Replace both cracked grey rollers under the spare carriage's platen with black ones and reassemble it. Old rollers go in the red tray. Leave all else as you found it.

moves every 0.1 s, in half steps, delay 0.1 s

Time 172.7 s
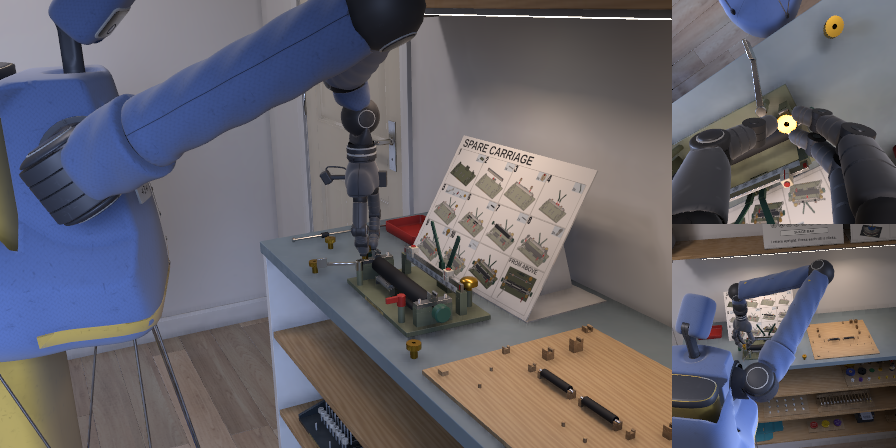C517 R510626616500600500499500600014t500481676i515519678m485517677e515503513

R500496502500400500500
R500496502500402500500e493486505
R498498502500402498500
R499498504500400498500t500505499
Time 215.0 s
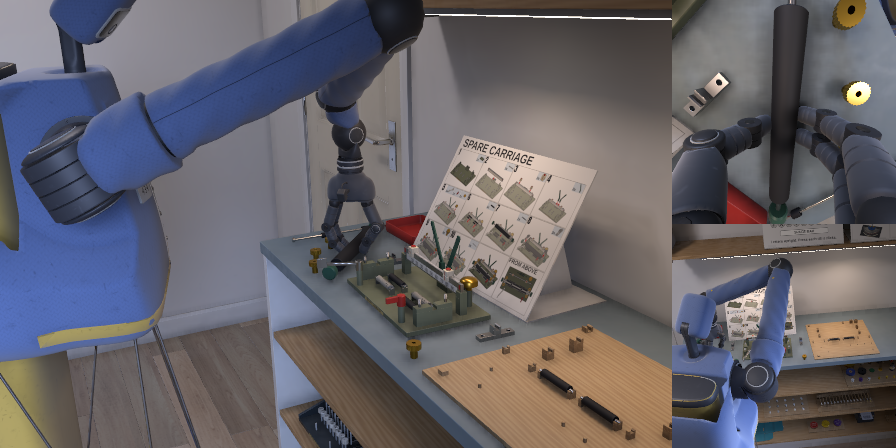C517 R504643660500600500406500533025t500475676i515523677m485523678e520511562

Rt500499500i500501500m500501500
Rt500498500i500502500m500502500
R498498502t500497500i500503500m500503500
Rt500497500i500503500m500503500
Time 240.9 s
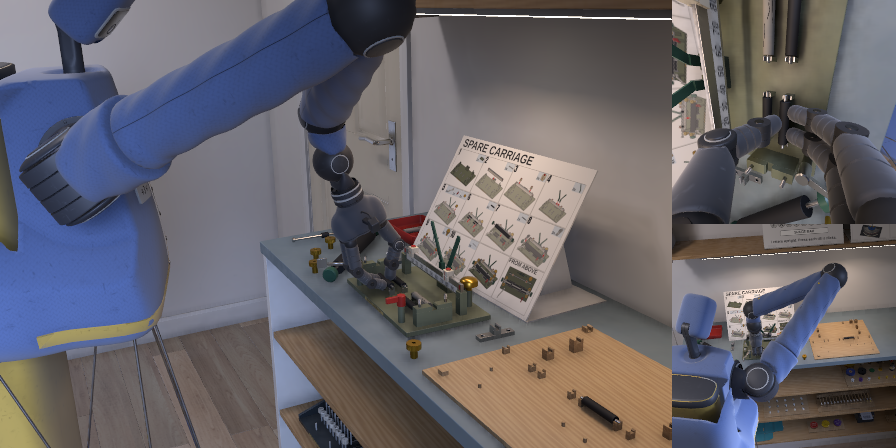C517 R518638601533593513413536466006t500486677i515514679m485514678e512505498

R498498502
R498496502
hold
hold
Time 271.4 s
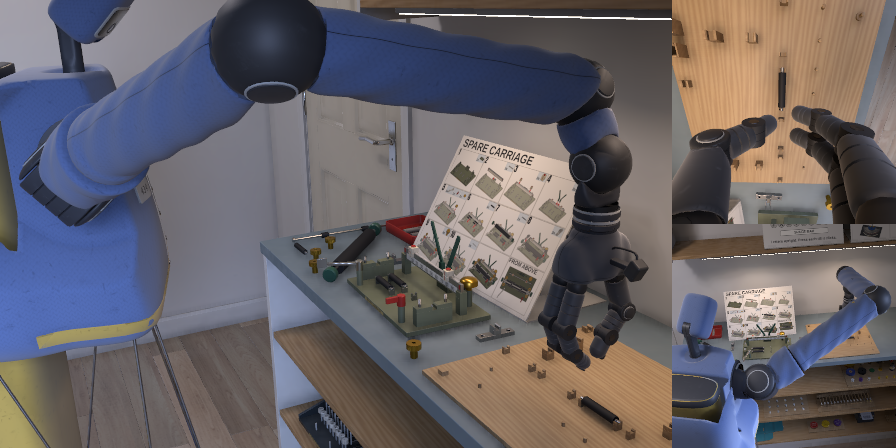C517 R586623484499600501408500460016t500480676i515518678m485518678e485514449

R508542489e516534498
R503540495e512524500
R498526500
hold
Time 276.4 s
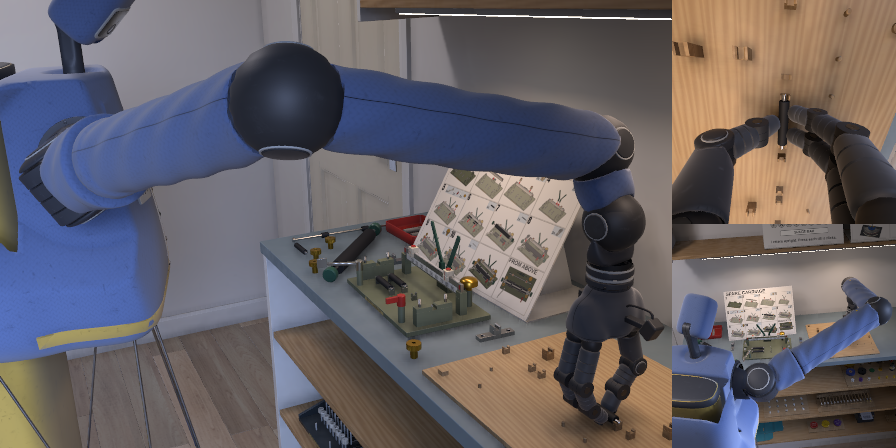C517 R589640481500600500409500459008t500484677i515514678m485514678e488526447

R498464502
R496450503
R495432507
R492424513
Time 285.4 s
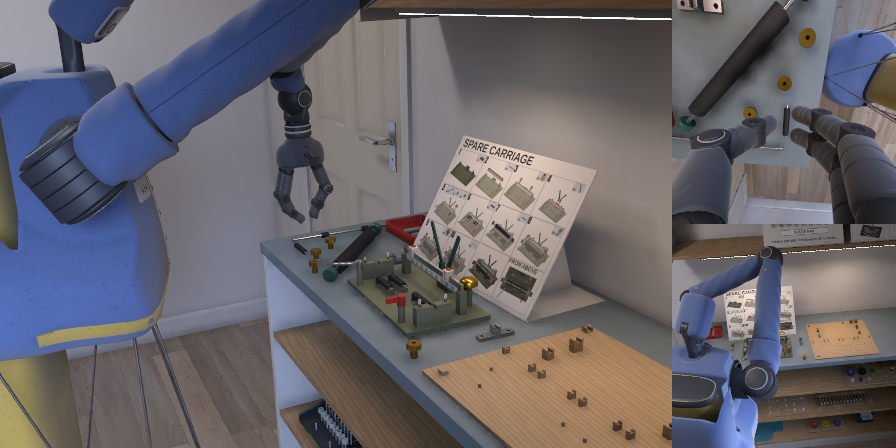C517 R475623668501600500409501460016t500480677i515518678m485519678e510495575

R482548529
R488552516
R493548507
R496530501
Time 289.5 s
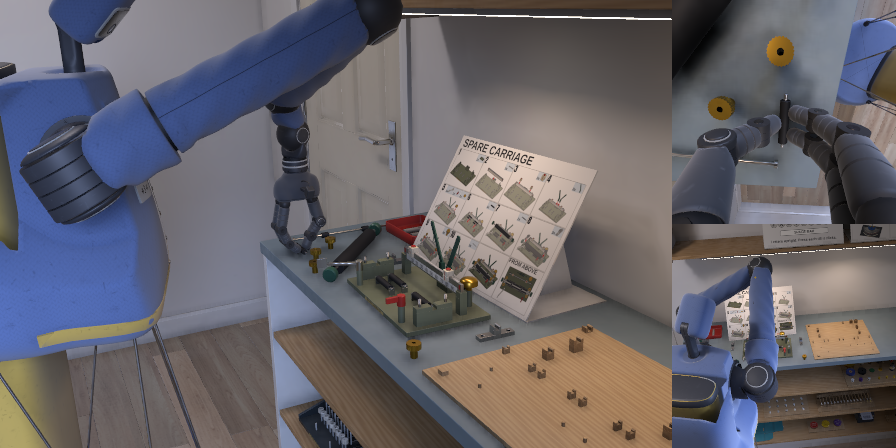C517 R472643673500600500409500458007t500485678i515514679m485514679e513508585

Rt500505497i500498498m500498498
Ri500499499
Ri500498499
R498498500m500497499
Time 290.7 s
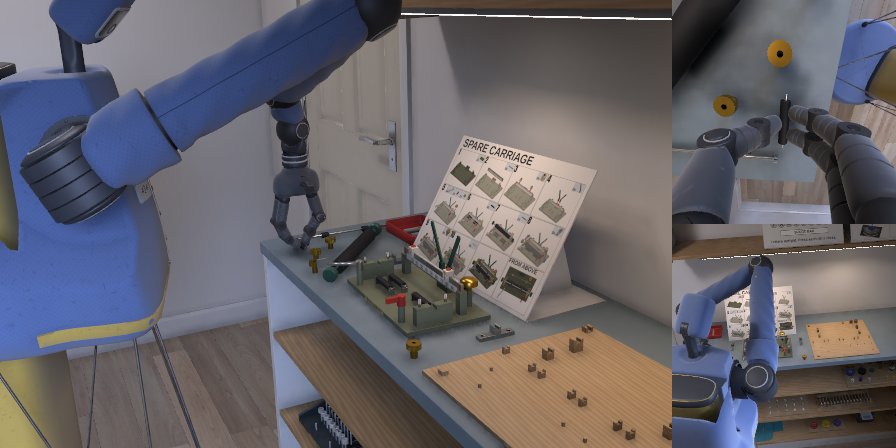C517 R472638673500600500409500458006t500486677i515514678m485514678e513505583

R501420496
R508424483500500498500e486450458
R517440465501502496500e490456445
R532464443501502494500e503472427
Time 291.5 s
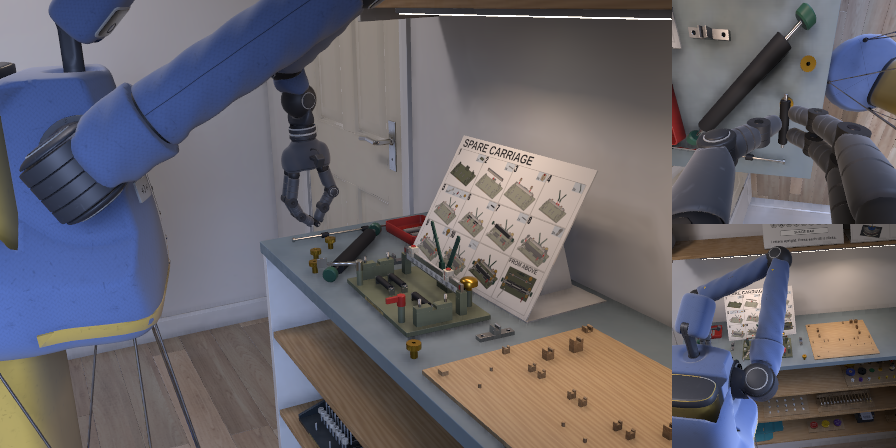C517 R483621654506600503409507460006t500486677i515514678m485514678e511492560

R551500406503500490500e504498390
R551498406503502490500e498498391
R549498406503502490500e496502387
R551498406503502490500e493508386
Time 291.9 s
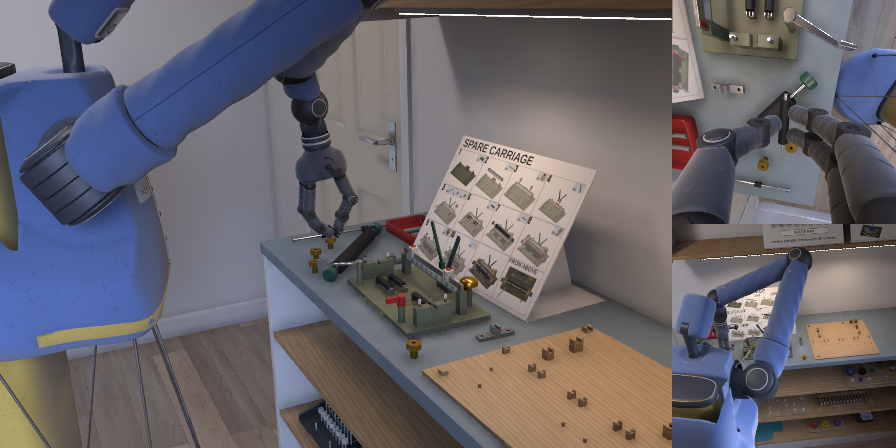C517 R494621634513599506409515461006t500486677i515514678m485514678e512492537

R551500406503502490500e489512384
R551498408503502490500e485514383
R551498406503502490500e481518382
R551498406503502490500e476524378
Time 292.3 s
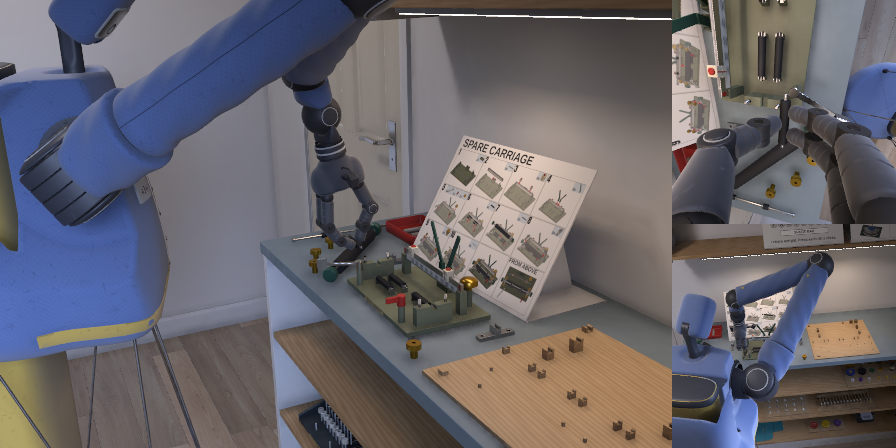C517 R507622612521597509410523463006t500486677i515514678m485514678e508494507

R551498406503502490500e472528377
R553498405503502490500e466534378
R551496408503502490500e462536380
R549498408503502490500e457540383
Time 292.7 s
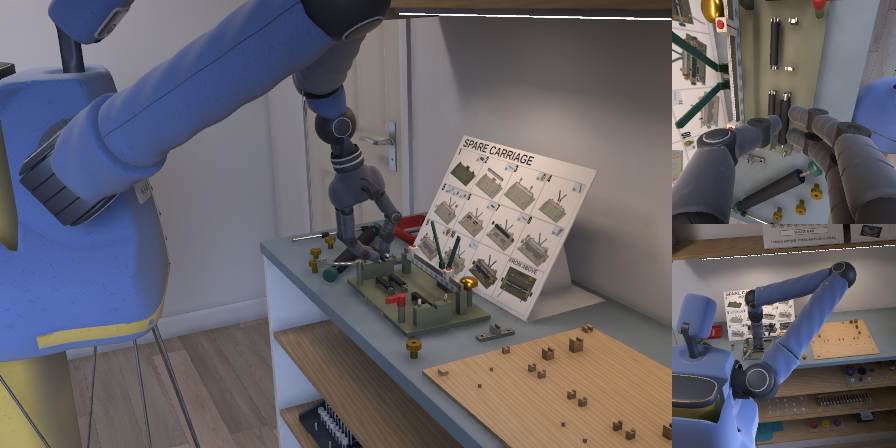C517 R517622594527596511411529464006t500486677i515514678m485514678e504499488

R546500414503502490500e456542391
R535506434501502492500
R524514456501502494500
R515532476
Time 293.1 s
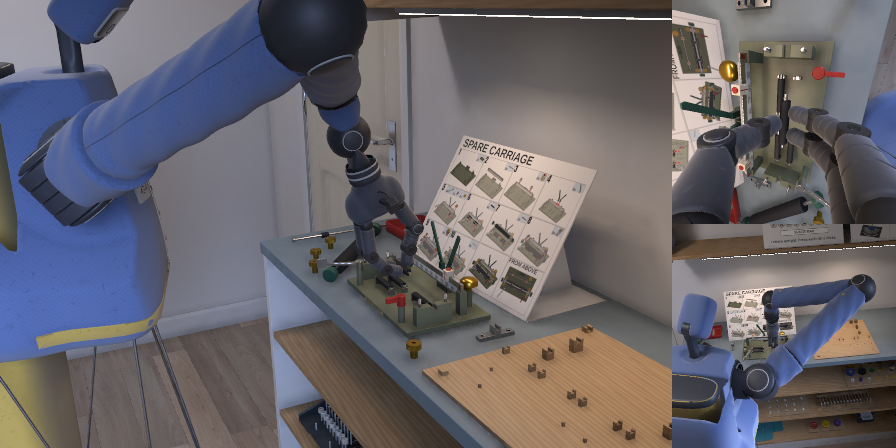C517 R526623578532594513413535466006t500486677i515514678m485514678e495506466

R506546487
R501550496e514534496
R498544500e514528500
R496524501
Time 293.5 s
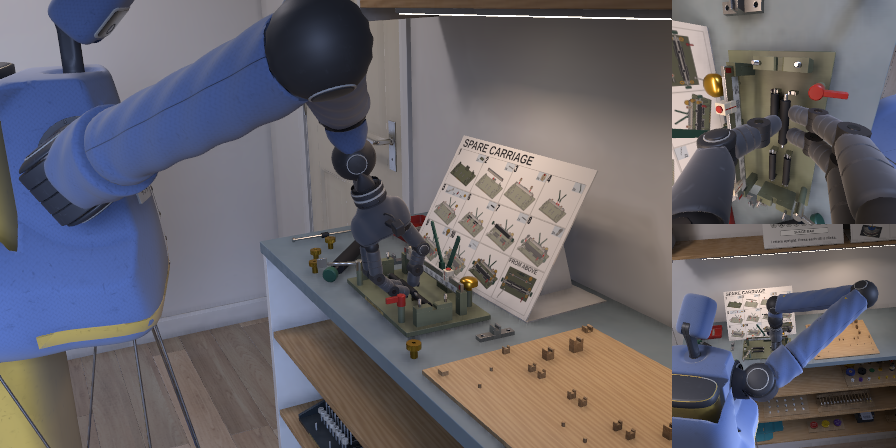C517 R528633575533593513413535466006t500486677i515514678m485514678e497514463

R496508501
hold
R498496502
hold
hold
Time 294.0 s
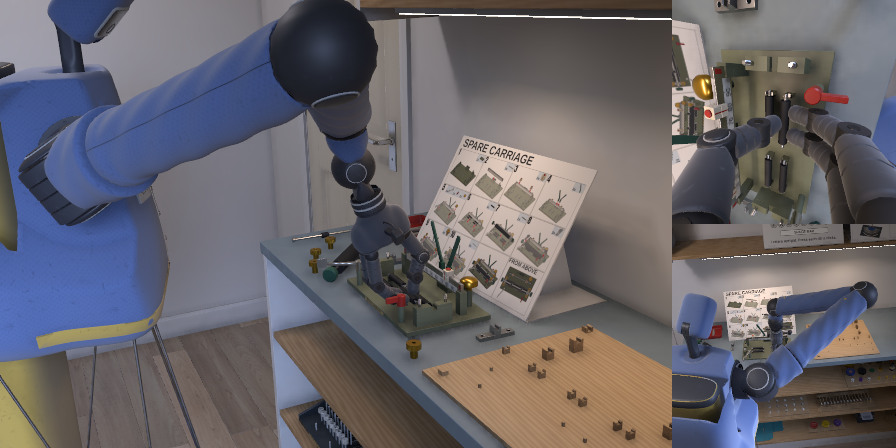C517 R528635575533593513413536466006t500486677i515514678m485514678e498515463

hold
R497496505
hold
R498496502
hold
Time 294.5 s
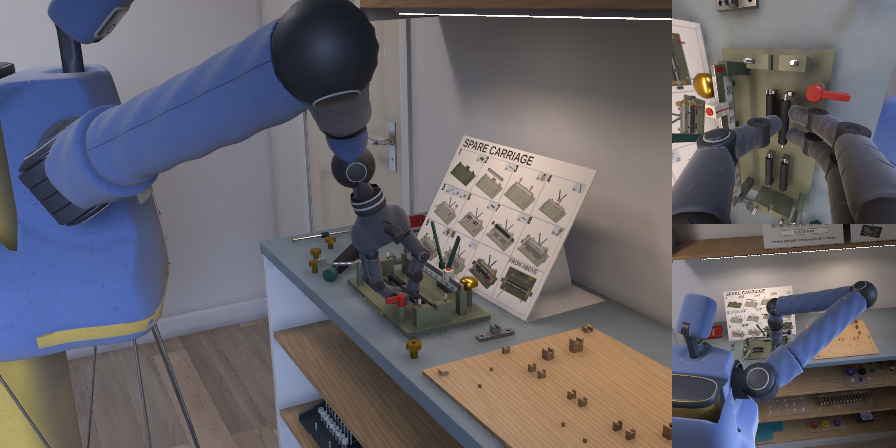C517 R528634575533593513413536466006t500486677i515514678m485514678e498515464

hold
R498500502
R498504502
R498506502
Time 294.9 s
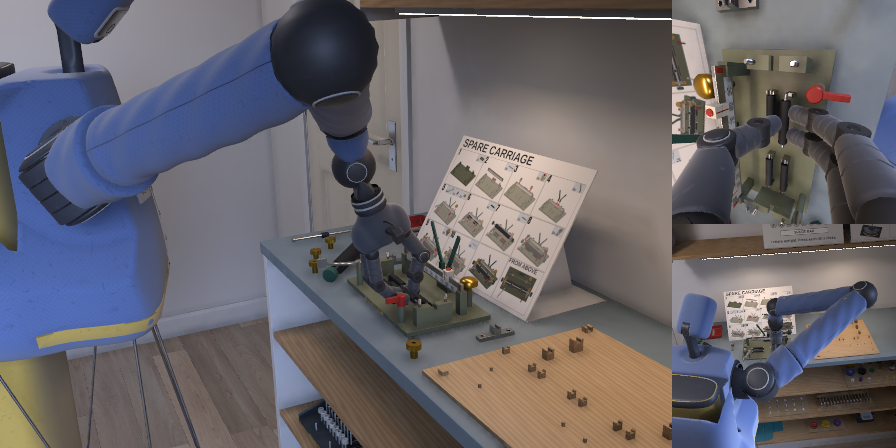C517 R528635575533593513413536466006t500486677i515514678m485514678e498515463

R498508500
R498508500
R498508500
R498508502
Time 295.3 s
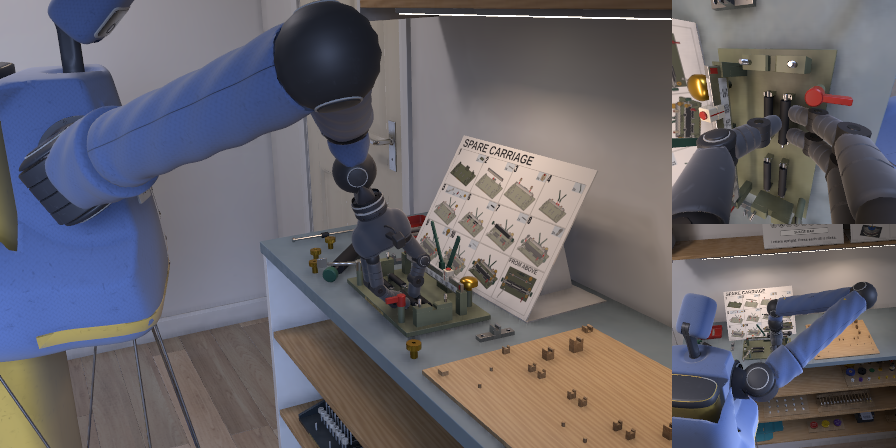C517 R528637575533593513413536466006t500486677i515514678m485514678e499517464

R498508502
R498506502
hold
hold
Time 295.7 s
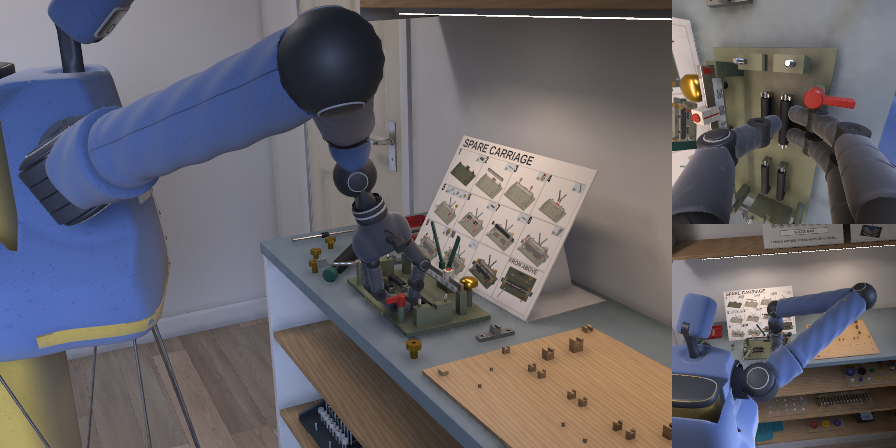C517 R528639575533593513413536466006t500486677i515514678m485514678e499518464

hold
hold
R496498501
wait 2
R498498500
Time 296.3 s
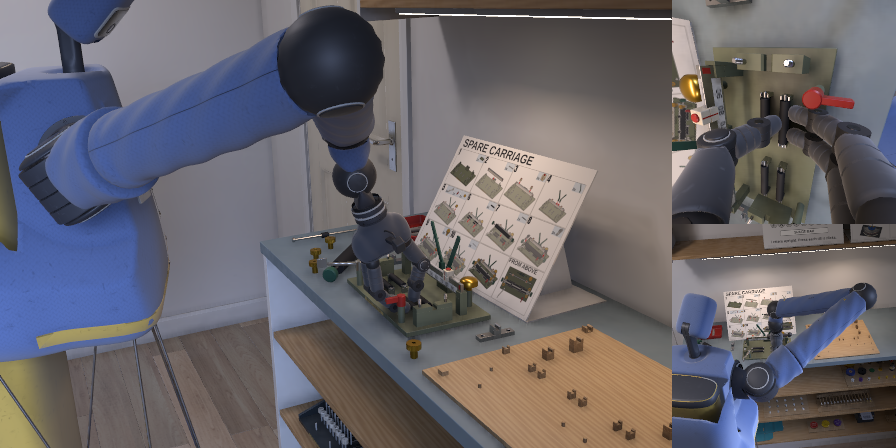C517 R528639575533593513413536466006t500486677i515514678m485514678e499518464

hold
hold
Rt500503499
Rt500501500i500499500m500499500
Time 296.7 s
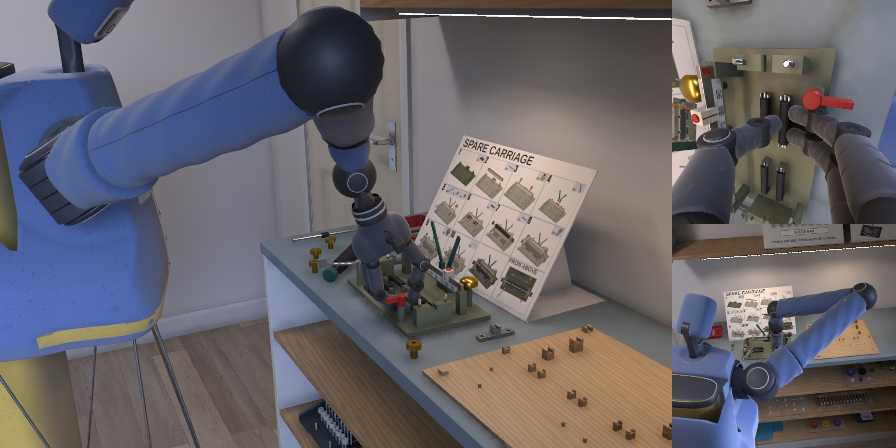C517 R528639575533593513413536466006t500486677i515514678m485514678e499518464

Rt500499500i500501500m500501500
Rt500498500i500502500m500502500
Ri500502500m500502500
hold
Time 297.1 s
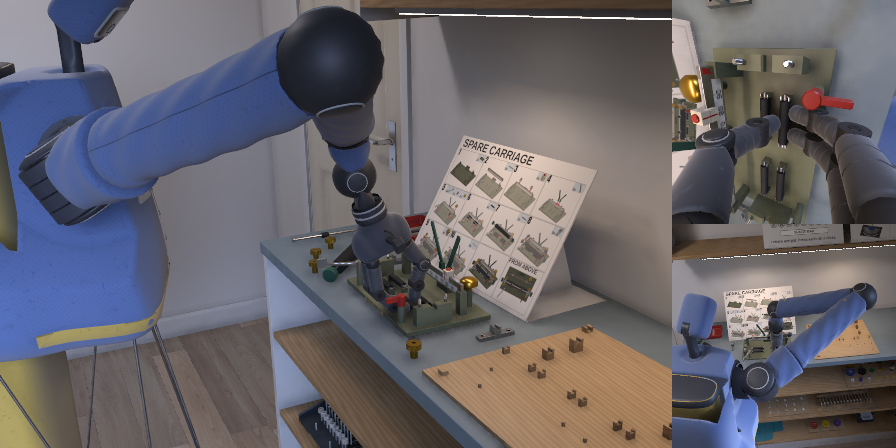C517 R528639575533593513413536466009t500484677i515515678m485515678e499518464

Ri500499500m500500499
Ri500499500m500499500
hold
hold
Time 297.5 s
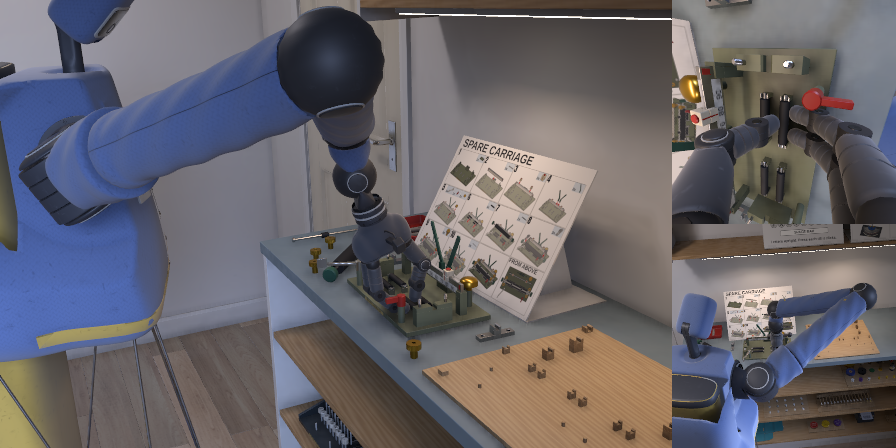C517 R528639575533593513413536466010t500483677i515515678m485516678e499518464

R494482501
R492464499e482480488
R492444501t500499500i500501500m500501500
R494438503t500496500i500504500m500504500
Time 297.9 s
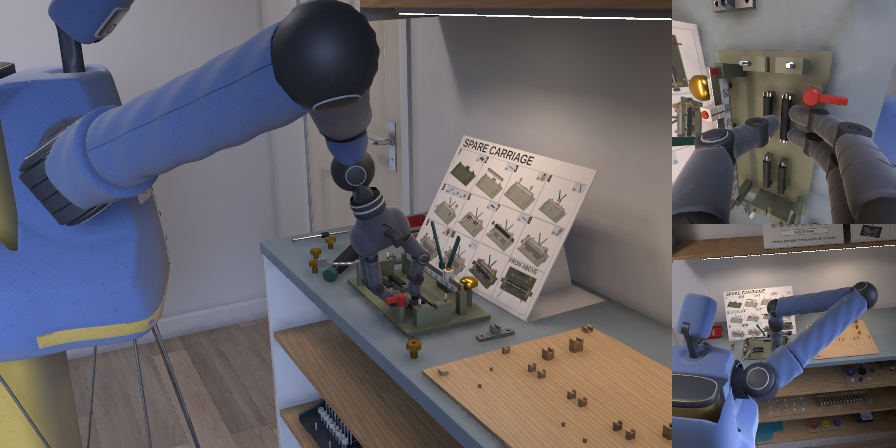C517 R527634574533593513413536466010t500483677i515515678m485515678e498516463

R494438511498502500500t500487500i500512500m500512500
R491444523498504502500t500486500i500514500m500514500
R485464549497510507500e516456556
R478480568497518508500e534452592
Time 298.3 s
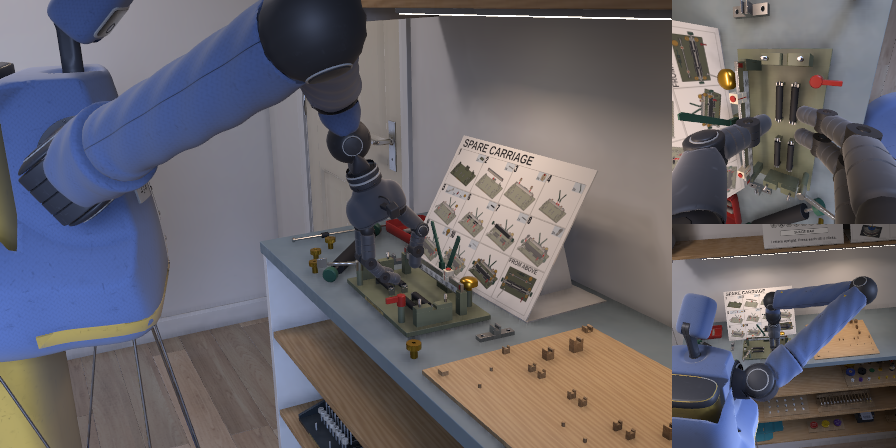C517 R525622579532594512411534469036t500470677i515528678m485528678e496506468

R471492589496524511500e550456620
R466496600496526513500e552464632
R465498604496526515500e545472631
R463496604498526514500e539480626
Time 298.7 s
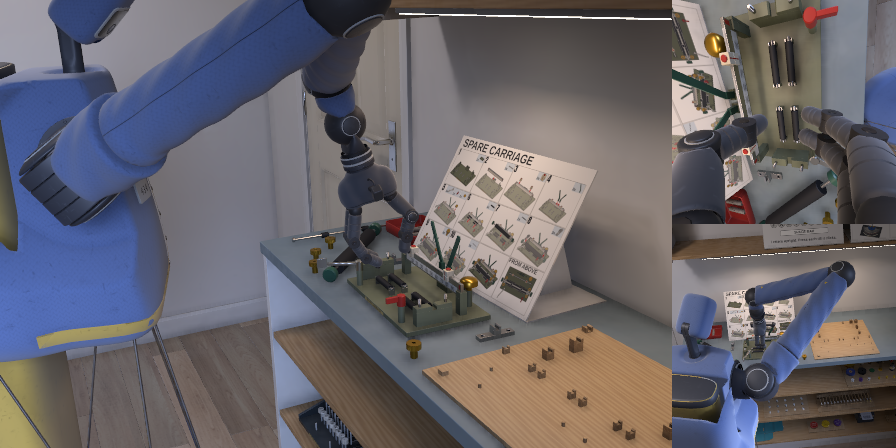C517 R519622598525597504404525485039t500468677i515530678m485530678e506496496

R465496604500528514500e533490616
R464498602500526514500e528498609
R464498602500526516500e525504603
R465498604502526516500e522510598
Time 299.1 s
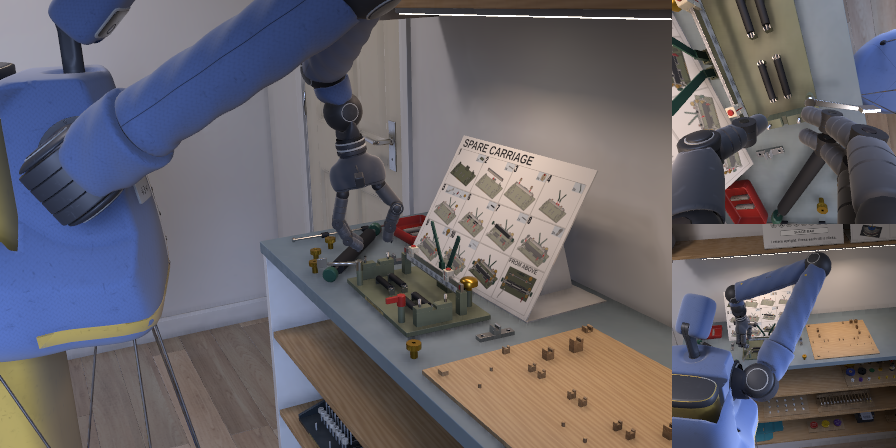C517 R512622620515599499401515504040t500468677i515530678m485530678e512494521

R467496604502528514500e519514592
R464498602504526514500e517520587
R466498598504524514500
R469498589504522512500
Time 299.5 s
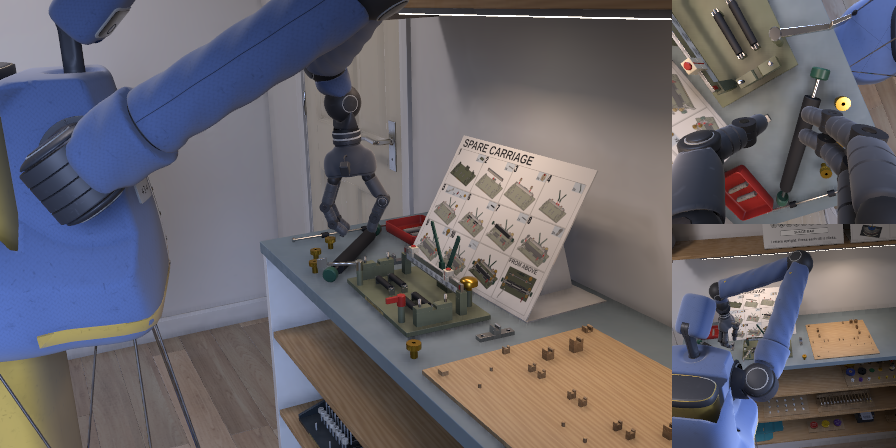C517 R505621641505600498403505523040t500468677i515530678m485530678e515497541

R476500570503518510500
R483504547503514506500
R491514523
R495524509502502502500
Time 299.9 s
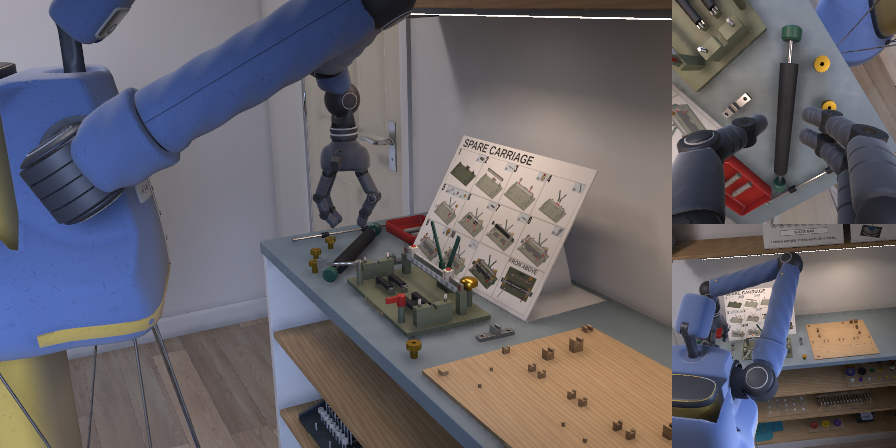C517 R501623651501600499406501533040t500468677i515530678m485530678e517501550

R497518505
hold
hold
hold
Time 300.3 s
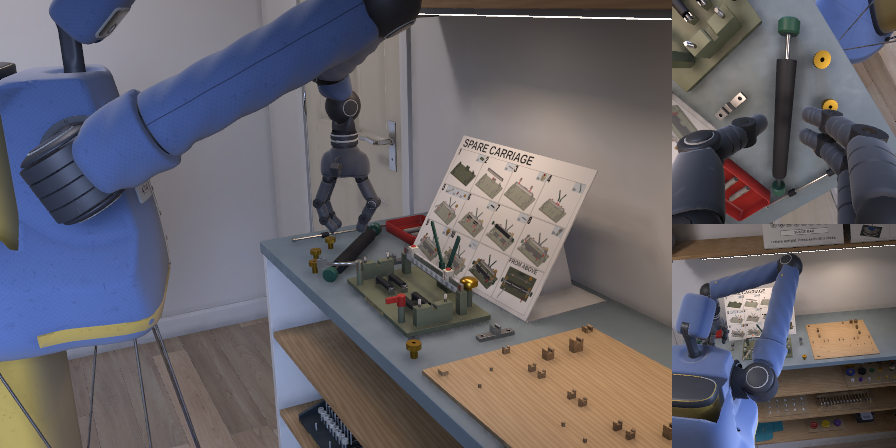C517 R501626652500600500406500533040t500468677i515530678m485530678e518503550

R502512514e502506514
R508526527
R511536537
R511538537
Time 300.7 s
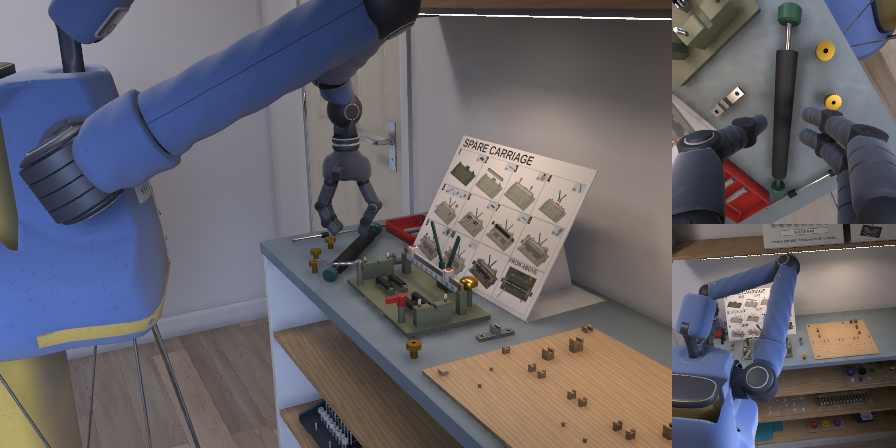C517 R502630656500600500406500533040t500468677i515530678m485530678e519505555

R508536527
R504532516
R499530506
R496528503
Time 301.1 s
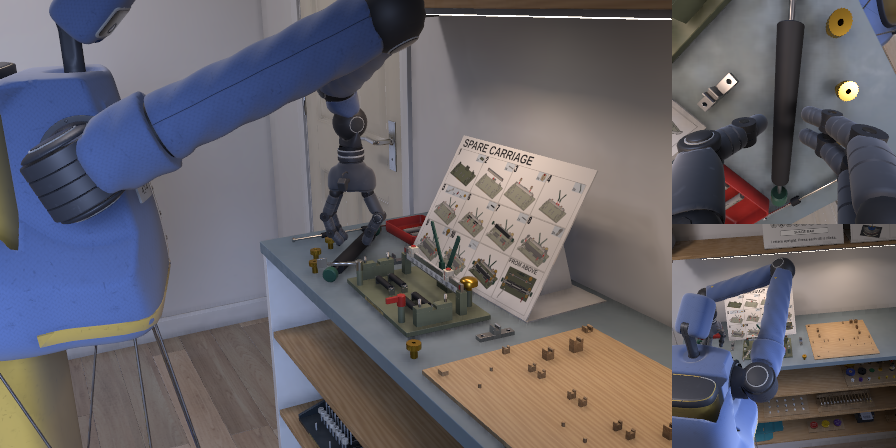C517 R504637660499600500406500533040t500468677i515530678m485530678e520510559

R496528503
R498526502
R498516500
R498504500
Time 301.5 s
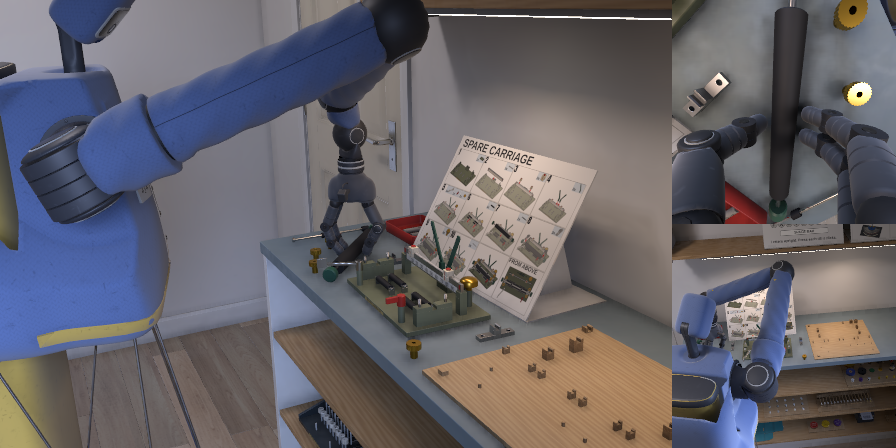C517 R504643660500600500406500533040t500468677i515530678m485530678e522514561

hold
Rt500505500i500496500m500496500
Rt500512500i500489500m500488500
Ri500489500
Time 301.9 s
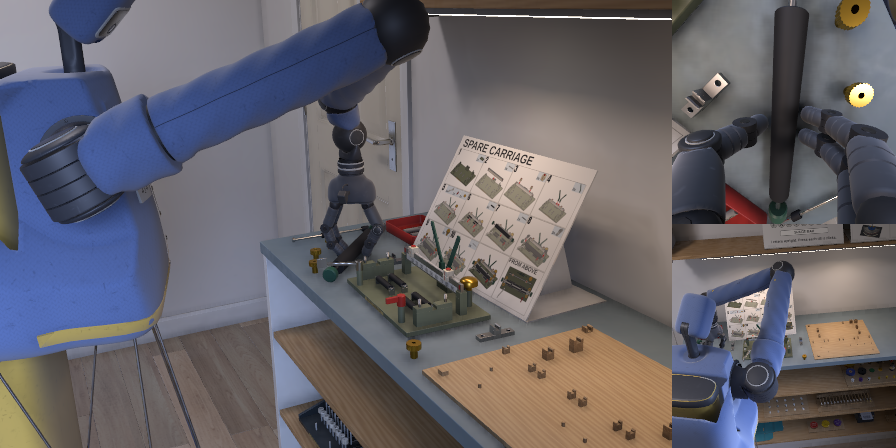C517 R504643660500600500406500533031t500473677i515527678m485527678e522515561

Rt500503499i500498500m500498500
Rt500511495i500493497m500493497
Rt500520491i500487494m500486494
Rt500523490i500483493m500483493
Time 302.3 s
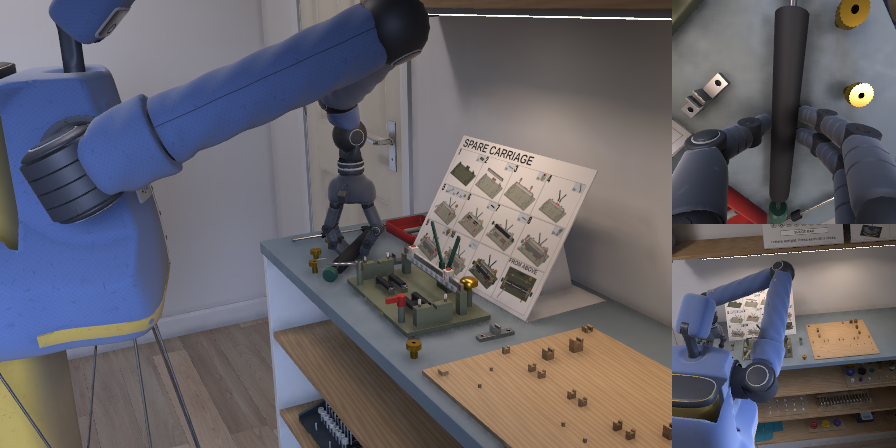C517 R504643660500600500406500533026t500476676i515524678m485524678e522515561

Rt500524490i500481493m500481493
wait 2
R498472502e492480497
R498446500
R501420492
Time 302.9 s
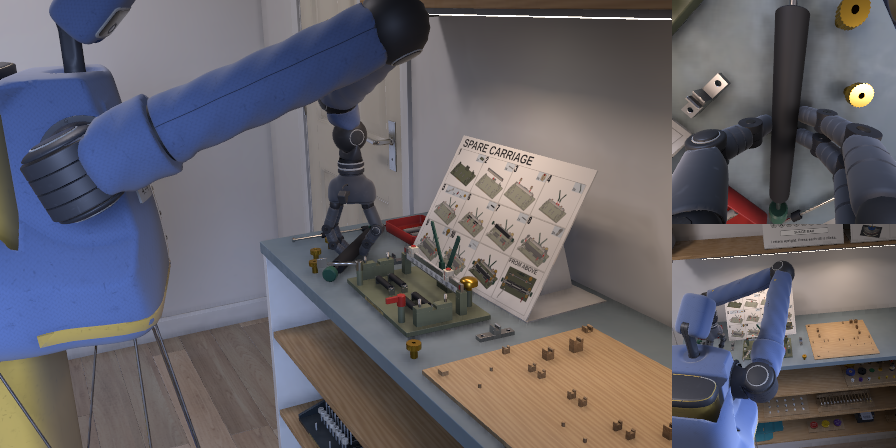C517 R504640660500600500406500533025t500476676i515524677m485524678e521511560

R503410479
R513420462500490500500
R520442443500480500500e484460434
R525466422500474500500e488470417
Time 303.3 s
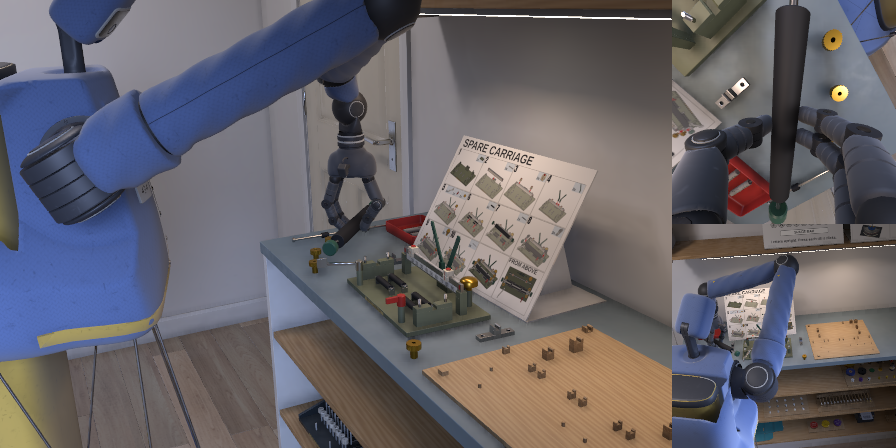C517 R506624654500600500404500528025t500476676i515524677m485524678e517501548

R529482407500472500500e490482406
R532492398498470500500
R534494398498470500500
R532496398498470500500
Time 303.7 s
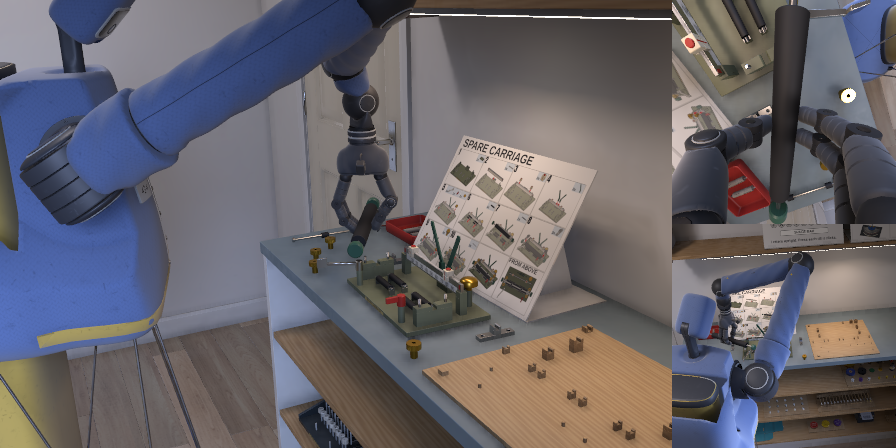C517 R513621634500600500400500508025t500476676i515524677m485524678e515498528

R532496398500470498500e481498400
R532496398500470498500e477498400
R532494400500470498500e474500407
R532496400498470500500e474506407
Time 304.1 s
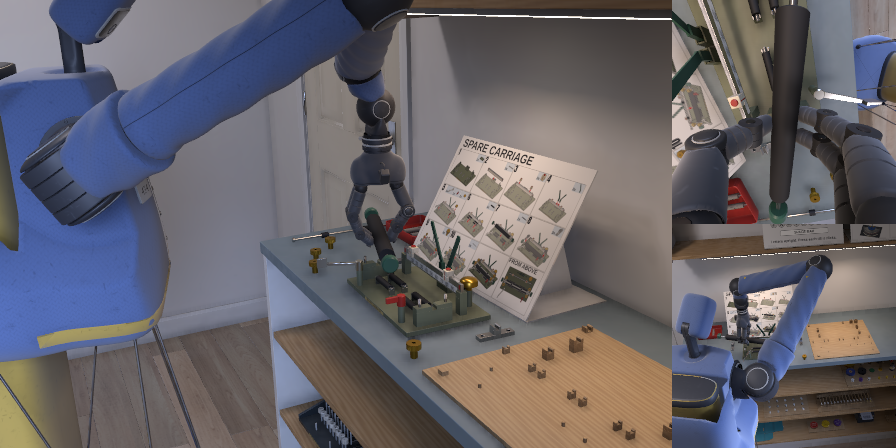C517 R519621615500600501401500489025t500476676i515524677m485524678e512498512

R532496402498472500500e473506411
R526498417498476500500e475506425
R519500437498480498500e482508444
R511510462498488498500e493514467
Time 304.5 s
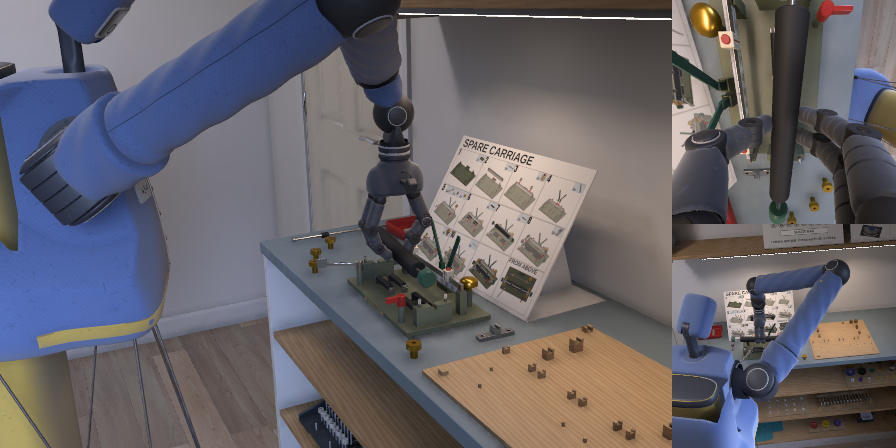C517 R526622593500600501405500467025t500476676i515524677m485524678e505499491

R505518481e502516486
R499532494e512524496
R498534500e514524502
R498524502e510516501
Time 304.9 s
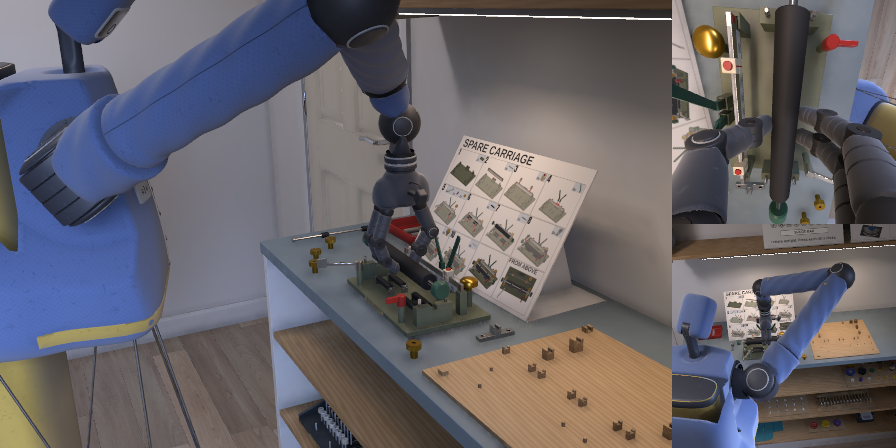C517 R528626589500600500407500464025t500476676i515524677m485524678e506502489

R498504502
hold
hold
hold
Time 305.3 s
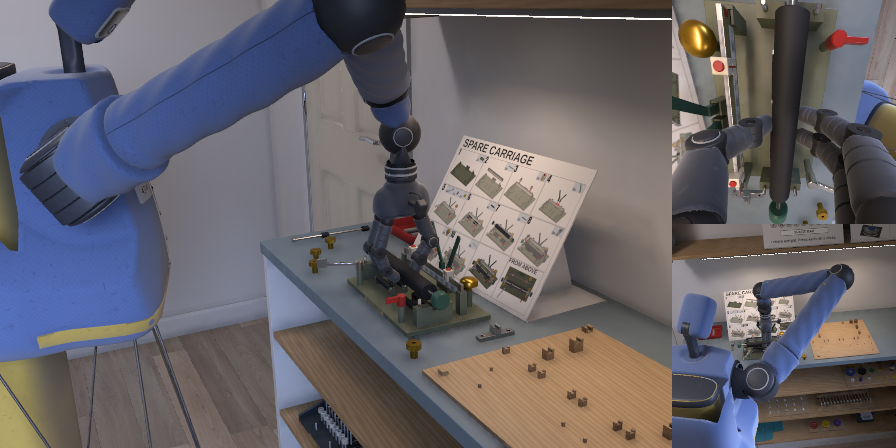C517 R528630589500600500407500464025t500476676i515524677m485524678e507503490

R498496502500498500500
R498498502
R499502504500498500500
R499504504
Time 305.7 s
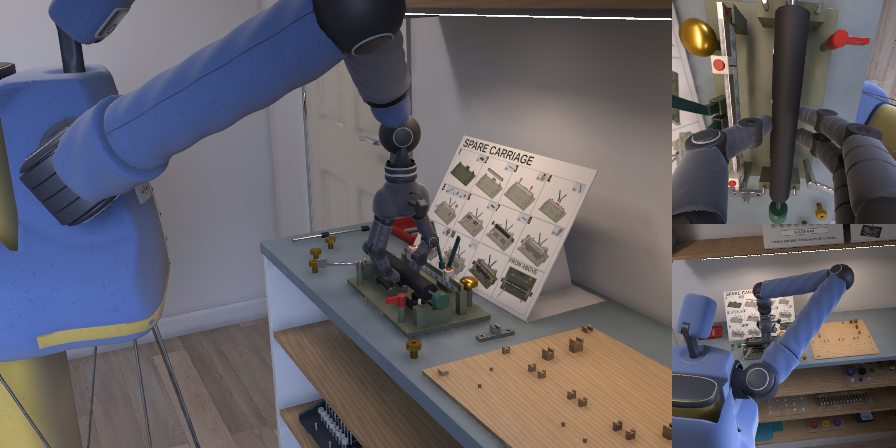C517 R528630589500600500407500463025t500476676i515524677m485524678e507503490

R498506502
R498506500
R496506501
R496506503
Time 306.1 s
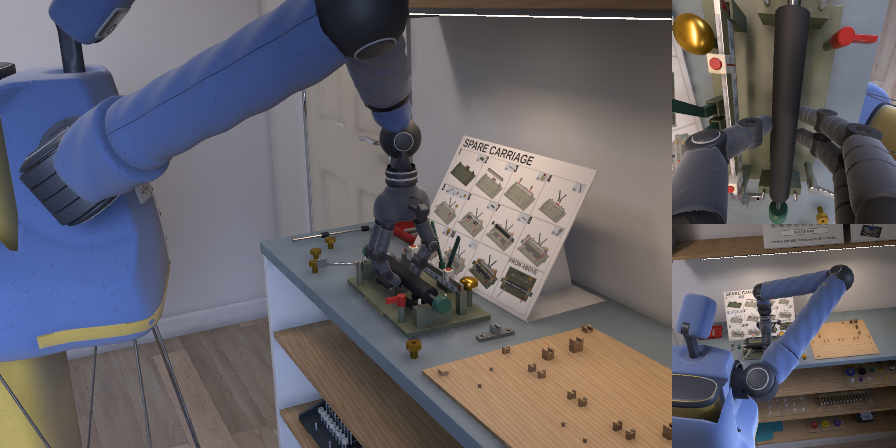C517 R528633590500600500407500463025t500476676i515524677m485524678e508505490

R496506503
R498504502
R498504500
R498506500
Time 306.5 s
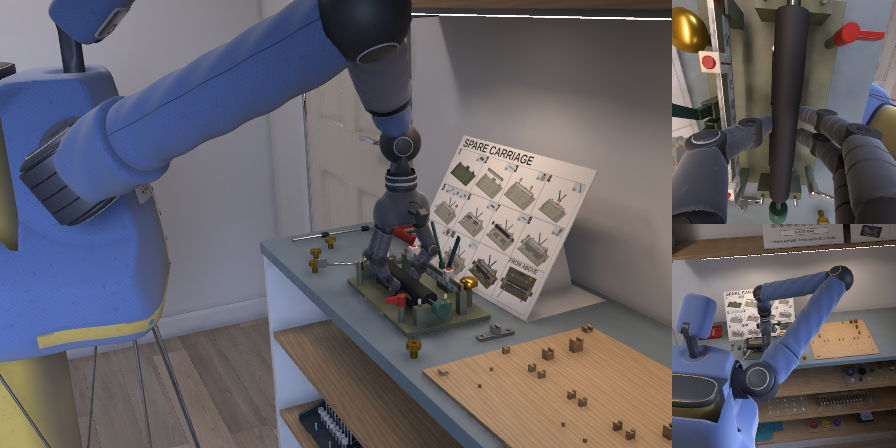C517 R528635590500600500407500463025t500476676i515524677m485524678e509506491

R498506502
R498504502
hold
hold
R498500500t500512496i500490497m500490497
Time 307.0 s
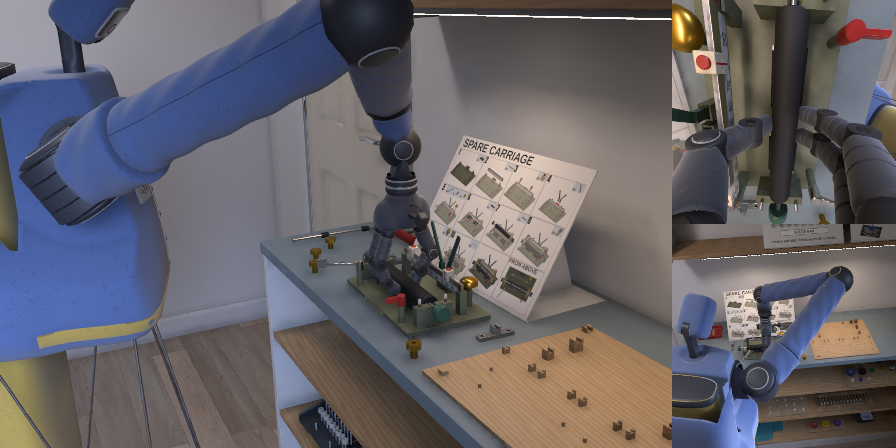C517 R528636590500600500407500463027t500476676i515525678m485525678e510507491

Rt500501500i500499500m500499500
Rt500499500i500501500m500501500
Rt500497500i500503500m500503500
Ri500503500m500503500
Rt500498500
R496498503t500498500i500501500m500501500
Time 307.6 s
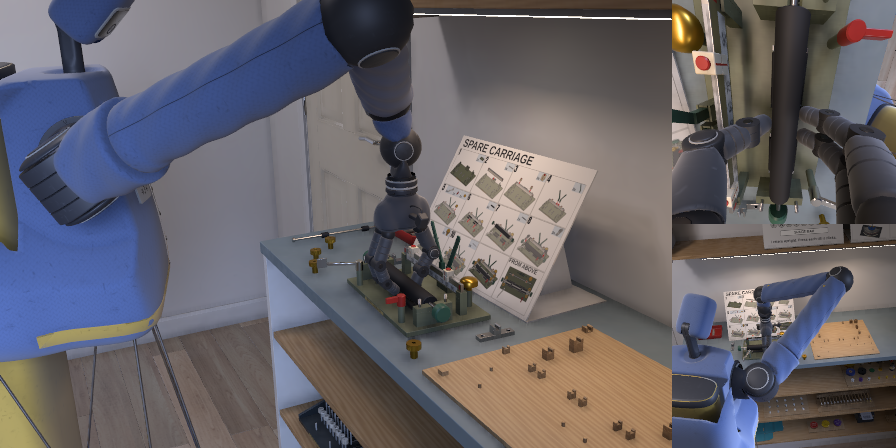C517 R528636590500600500407500463033t500473676i515528678m485528678e510508491

Rt500498500
Rt500498500
hold
hold
R498472500
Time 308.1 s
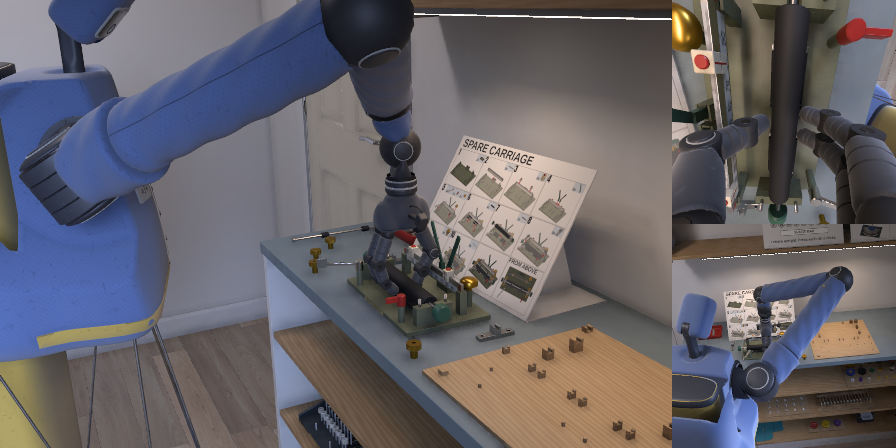C517 R528636590500600500407500463035t500470676i515528678m485528678e510508491

R500446500t500504500i500496500m500496500e480470489
R503430493500502500500t500510500i500490500m500495500e473464482
R510436484500510500500t500506500m500495500e472472476
R519454467500532500500t500505500i500495500m500495500
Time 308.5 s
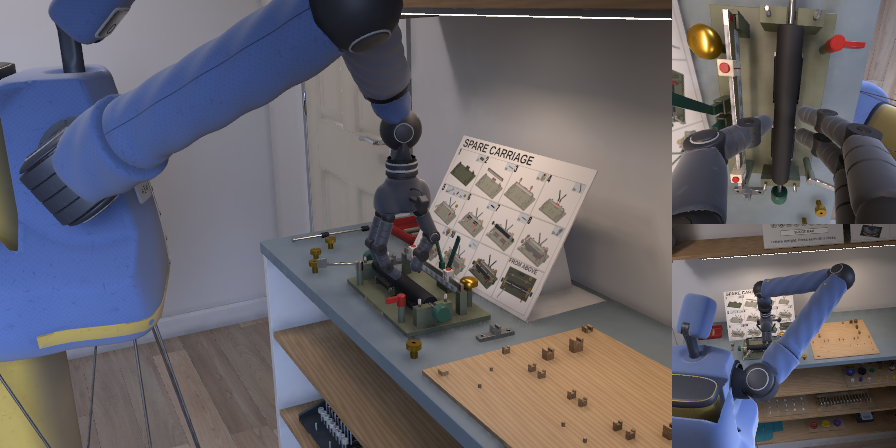C517 R529625588500600500406500466022t500477676i515521678m485524678e505501487

R530474453500552500500t500503500i500497500m500495500
R538488440500566502500t500501500i500500501m500499500
R545494435498570502500t500505498i500495499m500496499e485520450
R549498432498572500500t500501500i500499500m500498500e485520456
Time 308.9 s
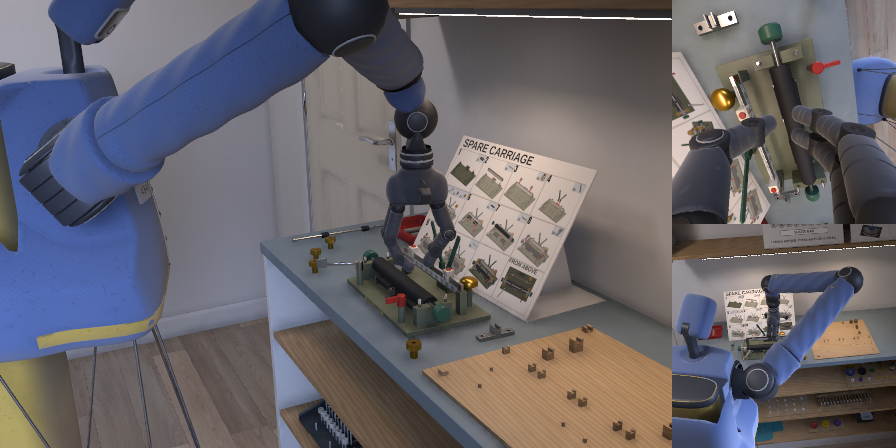C517 R537622576499600501400499508017t500480676i515518678m485520678e501504477

R552496438498570498500t500505499i500496499m500496499e486520460
R554498440498570498500t500508498i500494498m500493498e491524465
R560498441498572500500t500499501i500501501m500500501e494524471
R565498444500572500500i500503501m500502501e497522476
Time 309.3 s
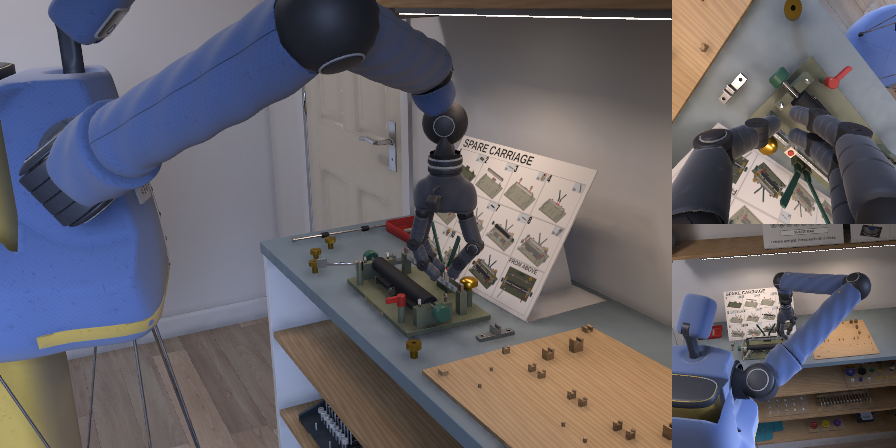C517 R549621563500600500417499556006t500486675i515514677m485515677e498508470

R563500448500570500500e499522482
R558502455498566498500
R551508462498562498500t500499500
R538520472498544498500
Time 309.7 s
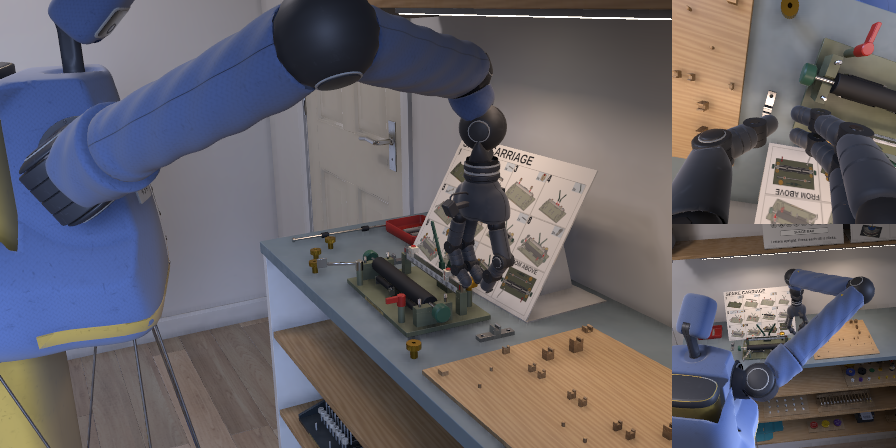C517 R560622554499600500449499586014t500481677i515518678m485518678e498511467

R523534480500524498500
R511544490500510498500
R504542497e510522501
R498526502
